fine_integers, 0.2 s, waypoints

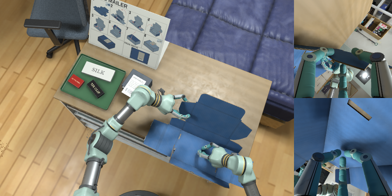R 543 -98 762, 12 60 -79, -99 1 -14, 10, tips 0 -14 146, 10 6 146, -12 6 147. L 662 58 869, 25 -84 -48, 91 3 41, 49, tips 0 33 147, 28 -17 146, -28 -16 146. Base. Camera 260 63 2052, 30 15 -94, 43 -90 0
54313,-9791,76218,-18389,17685,4695,1041,0,-1386,14634,1027,636,14606,-1208,642,14683,66203,5801,86887,16331,13381,-4860,4936,0,3264,14704,2840,-1684,14592,-2805,-1616,14633,0,0,0

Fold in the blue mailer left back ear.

54270,-9898,75214,-18451,17791,4828,3375,0,-1404,14641,4325,1736,15306,-1231,667,14697,66827,10979,86487,16102,13690,-5042,4919,0,3236,14702,2843,-1687,14693,-2816,-1622,14627,0,2,2
